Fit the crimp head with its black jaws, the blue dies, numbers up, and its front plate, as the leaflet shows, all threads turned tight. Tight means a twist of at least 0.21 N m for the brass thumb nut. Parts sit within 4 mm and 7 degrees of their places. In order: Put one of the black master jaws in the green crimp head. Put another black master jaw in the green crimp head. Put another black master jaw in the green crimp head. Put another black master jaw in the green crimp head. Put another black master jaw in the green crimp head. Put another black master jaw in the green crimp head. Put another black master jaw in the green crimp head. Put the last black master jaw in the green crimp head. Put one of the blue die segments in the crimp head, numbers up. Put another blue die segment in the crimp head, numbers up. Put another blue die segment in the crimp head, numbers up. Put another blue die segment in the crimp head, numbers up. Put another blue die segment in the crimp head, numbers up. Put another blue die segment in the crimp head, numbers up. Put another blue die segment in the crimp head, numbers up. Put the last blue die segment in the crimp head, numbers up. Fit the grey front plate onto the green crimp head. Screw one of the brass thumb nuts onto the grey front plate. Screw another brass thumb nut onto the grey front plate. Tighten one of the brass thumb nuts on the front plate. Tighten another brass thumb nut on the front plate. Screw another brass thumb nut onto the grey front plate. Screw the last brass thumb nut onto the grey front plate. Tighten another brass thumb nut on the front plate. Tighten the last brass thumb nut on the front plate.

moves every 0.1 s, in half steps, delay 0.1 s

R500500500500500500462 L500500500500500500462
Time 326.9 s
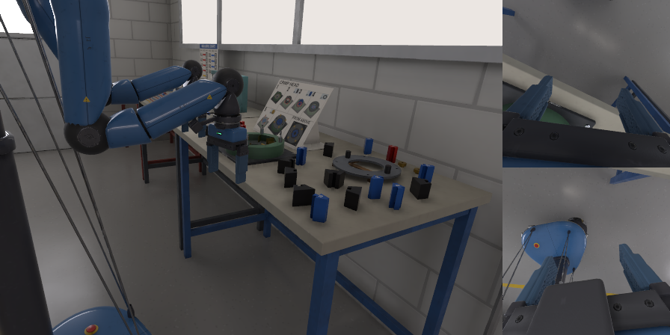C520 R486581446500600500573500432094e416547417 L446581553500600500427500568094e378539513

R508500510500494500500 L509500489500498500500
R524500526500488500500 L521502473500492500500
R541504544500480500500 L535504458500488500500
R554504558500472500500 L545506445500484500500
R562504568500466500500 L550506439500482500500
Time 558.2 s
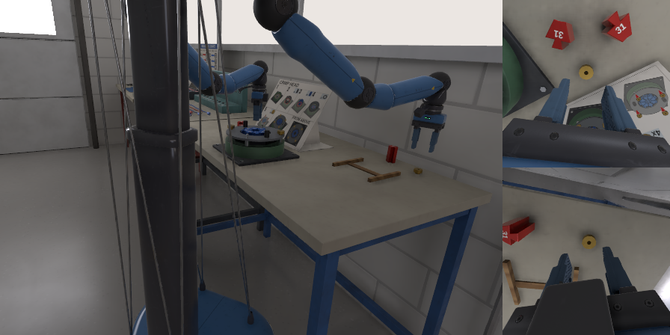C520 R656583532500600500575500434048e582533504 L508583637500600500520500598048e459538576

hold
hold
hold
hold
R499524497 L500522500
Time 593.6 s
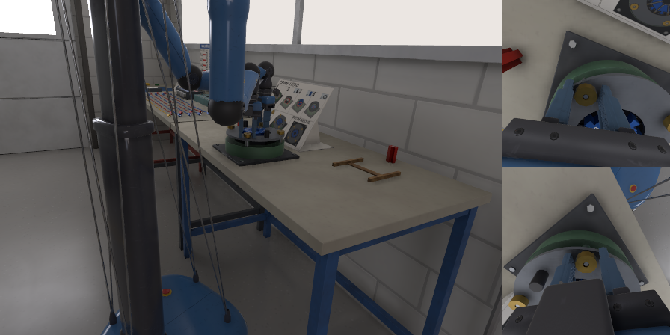C520 R498581548500600500400500496038e484541472 L513581599500600500563500422038e442529565

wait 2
R500500500500454500500 L500498500500454500500
R500500500500406500500 L500498500500406500500
R500500500500392500500 L500500500500392500500
R500500500500392500500 L498500499500392500500
R500500500500392500500 L498500499500392500500
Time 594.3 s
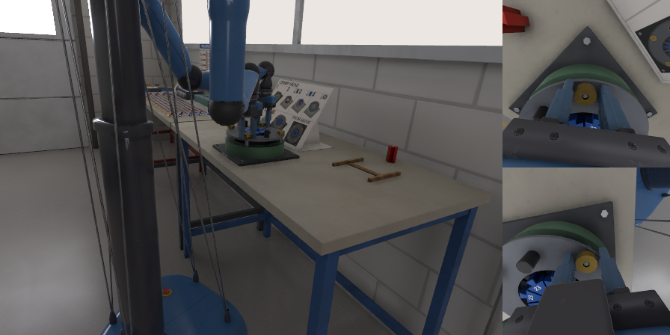C520 R498581549500600500424500435038e484541472 L513581599500600500597500477038e441529565

R498498499500392500500 L500500500500392500500
R498498499500392500500 L500500500499392502500
R500500500500392500500 L500500500499390502500
R500500500500392500500 L500500500502390501500
R501500498500390500500 L500500500502392501500
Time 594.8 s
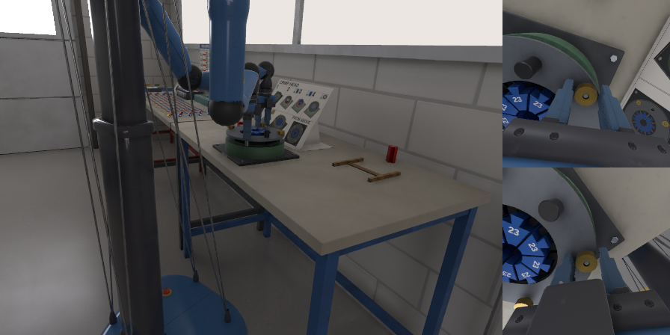C520 R498581549500600500518500402038e483541472 L513581599500600500568500573038e441529565

R501500498500390500500 L501498498500392500500
R500500500500392500500 L500498500500392500500
R499500502498392499500 L500500500500392500500
R500498500498392499500 L498500499500390500500
R500498500500392500500 L498500499500392500500
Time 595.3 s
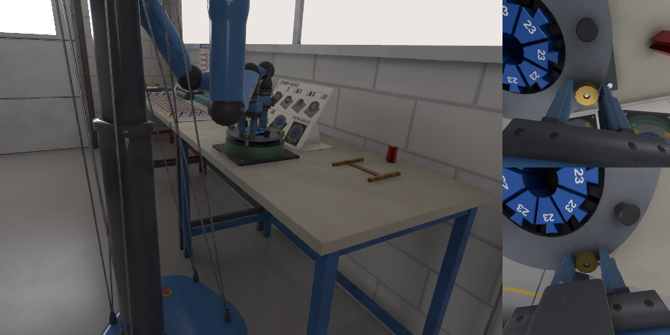C520 R498581548500600500594500466038e484541472 L513581599500600500471500596038e441529565

R500500500500390500500 L500500500500392500500
R500500500500390500500 L500500500500392500500
R498500499500392500500 L500498500500392500500
R500500500500392500500 L500498500500392500500
R500500500500400500480 L500500500500398500480
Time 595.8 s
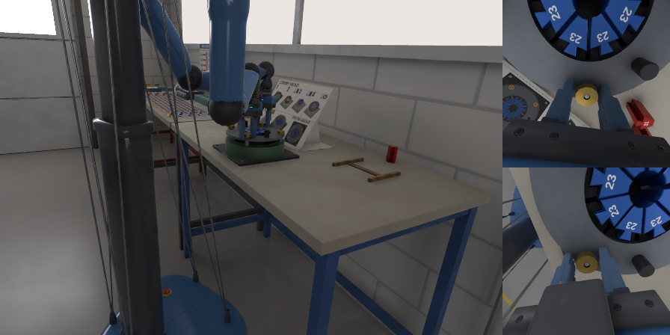C520 R498581548500600500576500565038e484541472 L513581599500600500403500523038e442529565

R500498500500438500500 L500500500500438500500
L500500500500480500500
hold
R500500500500500500500
hold
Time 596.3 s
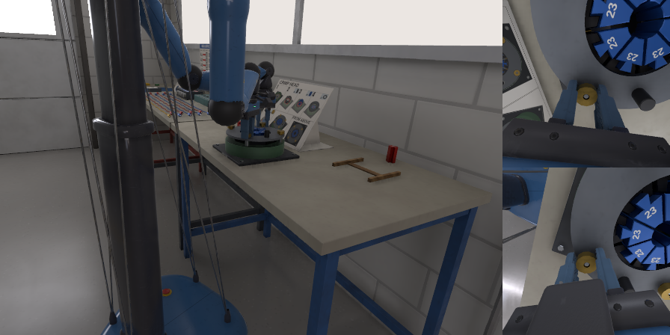C520 R498581548500600500547500589029e484541472 L513581599499600500401499485028e442529565

hold
hold
R500500500500542500500 L501498498501542498500
R500500500500586500500 L501500498501584498500
R500500500500598500500 L501500498500598500500
R500500500500598500500 L501500498498600499500
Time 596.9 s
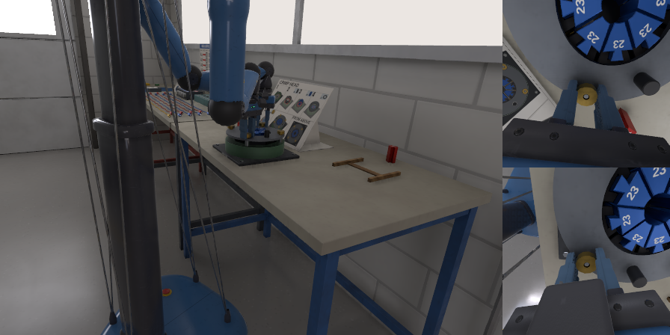C520 R498581549500600500584500554029e484541472 L513581599500600500406500535028e441529565

R501500498500600500500 L501500498498600499500
R499500497500600500500 L501500498500600500500
R499500497500600500500 L501500498500600500500
R498500499500600500500 L501500498500600500500
R498500499500598500500 L501500498500600500500
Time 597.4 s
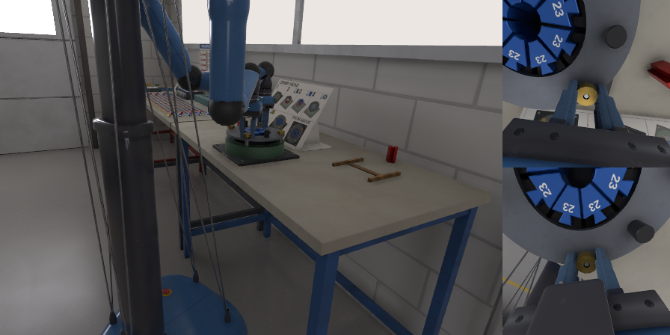C520 R498581549500600500593500462029e484541472 L513581599500600500475500597027e441529565

R498500499500596500500 L501500498500596500500
R498500499500582500500 L501500498500582500500
R498500499500566500500 L500500500500566500500
R498500499500560500500 L500498500500560500500
R498500499500560500500 L500498500500560500500
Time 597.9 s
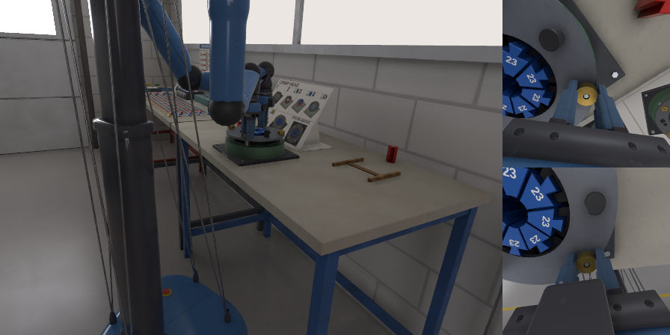C520 R498581548500600500537500407029e483541472 L513581599500600500552500585027e441529565

R498500499500558500500 L500498500500560500500
R498500499500556500500 L500498500500556500500
R500500500500542500500 L500498500500544500500
R500500500500486500500 L500500500500488500500
hold
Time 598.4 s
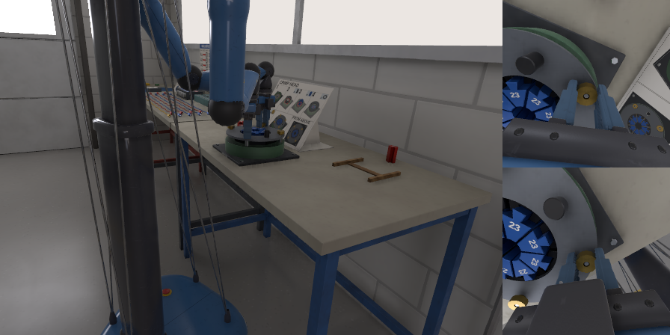C520 R498581548500600500512500401027e483541472 L513581599500600500572500570028e441529565

hold
hold
hold
R500500500500542500500 L500500500500540500500
R500500500500584500500 L500500500500582500500
R500500500500598500500 L500500500500600500500
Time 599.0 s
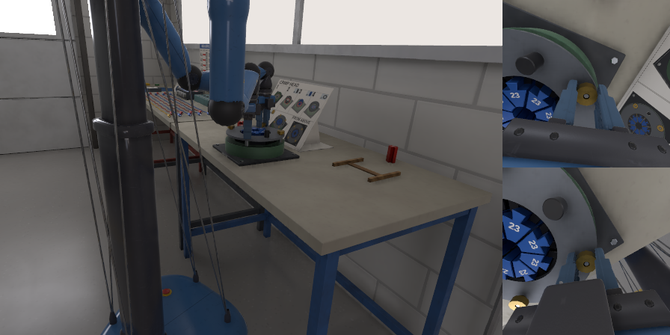C520 R498581548500600500486500401027e484541472 L513581599500600500588500548029e441529565

R500500500500602500500 L499500502500602500500
R500500500500604500500 L500500500500602500500
R501500498500596500500 L500500500500596500500
R501500498500560500500 L501500498500560500500
R501500498500522500500
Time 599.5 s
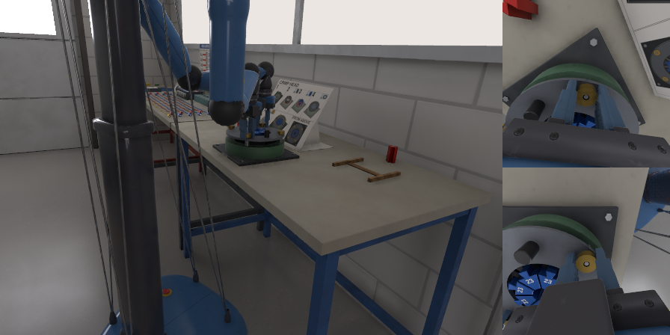C520 R498581549500600500417500444027e484541472 L513581599500600500595500469029e441529565

hold
hold
R498500499500500500511 L500500500500502500510
L501500498500502500509
hold
hold
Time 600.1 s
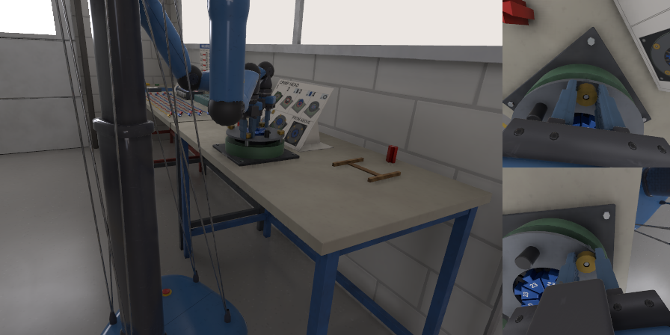C520 R498581548500600500417500445038e483541472 L513581599500600500594500467039e441529565

R500490500 L499488502
R500472500 L499472502
R509462492502506501500 L501462511500498500500
R522464478503514499500 L501464530500496500500
R537472459503524499522 L501472555500492500522
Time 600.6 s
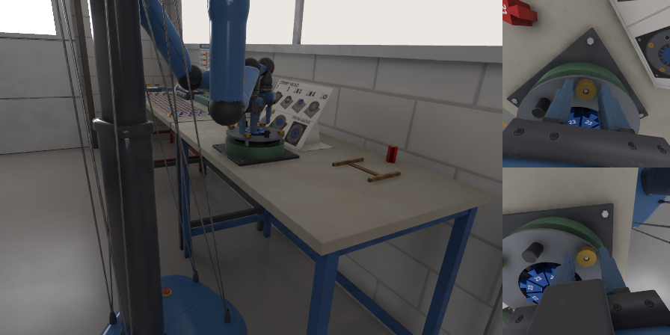C520 R499575547500600501415501448038e483541471 L513575601500600500595500468038e443528567

R552480446504532499500 L502482577500486500500
R564488435503540499500 L504490596500482500500
R571494427498544499500 L504498609500482500500
R575500421498548499500 L503502611500482500500
R576506422498550499500 L501506604500482500500
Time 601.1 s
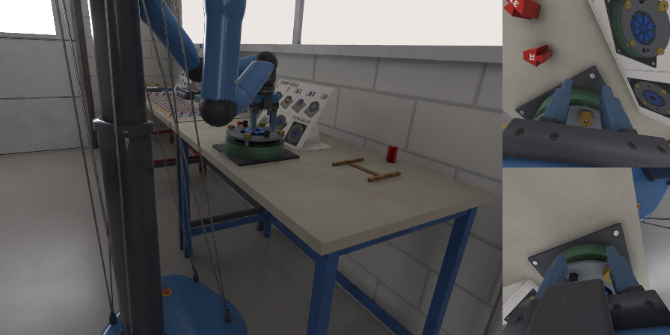C520 R516571530501600503402501481060e475539464 L514572626500600499598500482056e450518582

R574508423496546501500 L501506587503484499500
R568508430496542501500 L502506564503488499500
R556508439496536501500 L502504539
R544508451496528499500 L499500515502498501500
R529506470498518499500 L499500502
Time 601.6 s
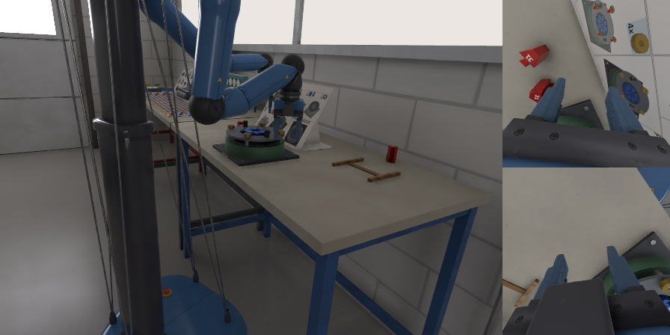C520 R534573511499600501402499520060e471539469 L514574644500600500600500492060e454508592

R513504487
hold
hold
hold
hold
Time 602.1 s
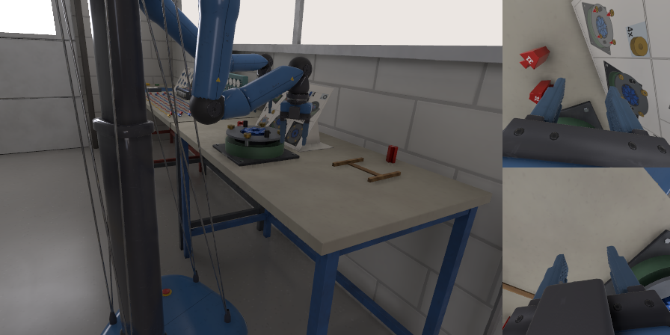C520 R536574509500600500403500526060e471540470 L514574644500600500600500493060e454508592

hold
L503500499
hold
hold
hold
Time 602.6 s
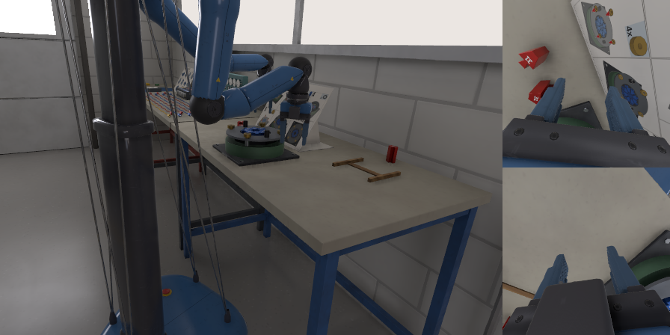C520 R536574509500600500403500525060e471540470 L514574644500600500600500493060e454508592

hold
hold
hold
hold
hold
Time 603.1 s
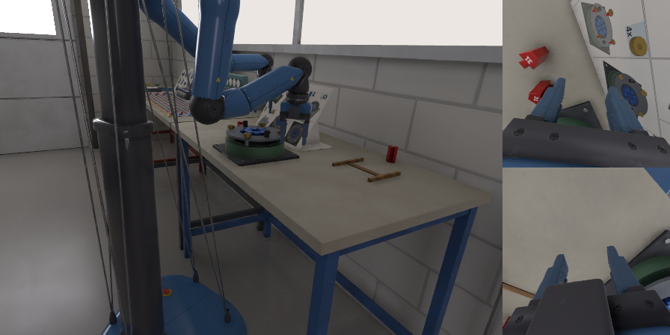C520 R536574509500600500403500525060e471540470 L514574644500600500600500493060e454508592

hold
hold
hold
hold
hold
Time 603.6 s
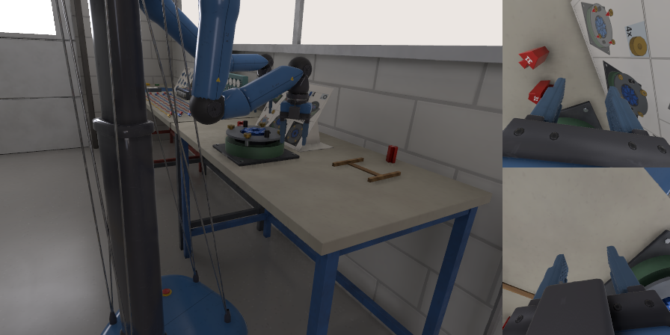C520 R536574509500600500403500525060e471540470 L514574644500600500600500493060e454508592

done
